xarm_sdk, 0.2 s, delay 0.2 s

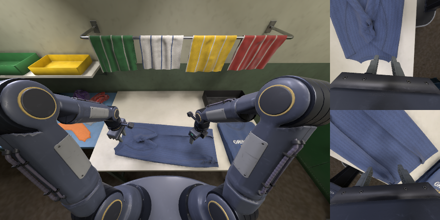R 379 -185 943, 0 0 -100, 62 -79 0, 67. L 381 253 956, 0 0 -100, -97 24 0, 33. Base. Head 0 49. Camera 51 0 1580, 66 0 -75, 0 -100 0
right.set_servo_cartesian([378.9, -185.3, 943.1, 179.9, 0.3, 38.1])
right.set_gripper_position(516)
left.set_servo_cartesian([380.7, 253.3, 956.0, 180.0, 0.1, -103.7])
left.set_gripper_position(252)
base.move(0.0, 0.0, 0.0)
head.move(-0.1, 48.8)

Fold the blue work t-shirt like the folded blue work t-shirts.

right.set_servo_cartesian([388.3, -172.3, 920.1, 180.1, 0.0, 23.0])
right.set_gripper_position(574)
left.set_servo_cartesian([400.5, 220.6, 931.1, 180.0, 0.2, -119.3])
left.set_gripper_position(217)
head.move(0.1, 48.7)
